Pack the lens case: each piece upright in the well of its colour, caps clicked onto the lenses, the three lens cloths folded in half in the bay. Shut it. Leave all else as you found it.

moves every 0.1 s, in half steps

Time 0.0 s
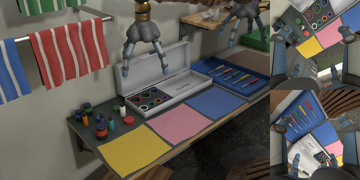C531 R628615558500600500432500427196t500390679i609500679m500609679r391500679e723579531 L506614493500600500568500573195t500610679i610500679m500390679r390500679e607551517

R502498499 L502498499
E510498
E535494
E568489
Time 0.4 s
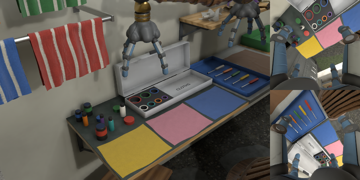C531 R628615558500600500432500427196t500390679i609500679m500609679r391500679e723579531 L506614493500600500568500573195t500610679i610500679m500390679r390500679e607551517

E598485
E614482
E612482
E591486
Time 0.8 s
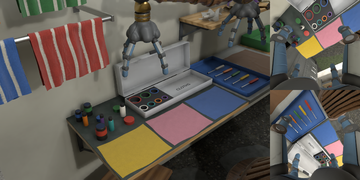C531 R628615558500600500432500427196t500390679i609500679m500609679r391500679e723579531 L506614493500600500568500573195t500610679i610500679m500390679r390500679e607551517

E557491
hold
hold
hold
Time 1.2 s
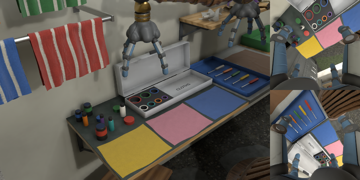C531 R628615558500600500432500427196t500390679i609500679m500609679r391500679e723579531 L506614493500600500568500573195t500610679i610500679m500390679r390500679e607551517

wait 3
E497501
E481507
E452517
E419529
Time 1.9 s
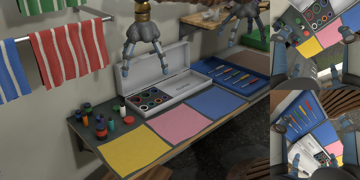C531 R628615558500600500432500427196t500390679i609500679m500609679r391500679e723579531 L506614493500600500568500573195t500610679i610500679m500390679r390500679e607551517

E391539
E378543
E382542
E403535
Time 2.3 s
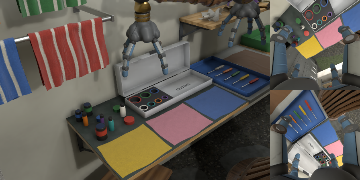C531 R628615558500600500432500427196t500390679i609500679m500609679r391500679e723579531 L506614493500600500568500573195t500610679i610500679m500390679r390500679e607551517

E437523
hold
hold
hold
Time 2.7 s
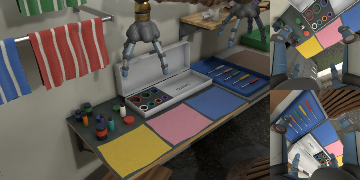C531 R628615558500600500432500427196t500390679i609500679m500609679r391500679e723579531 L506614493500600500568500573195t500610679i610500679m500390679r390500679e607551517

hold
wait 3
L504498499
B500501499
L507498500 B500503499
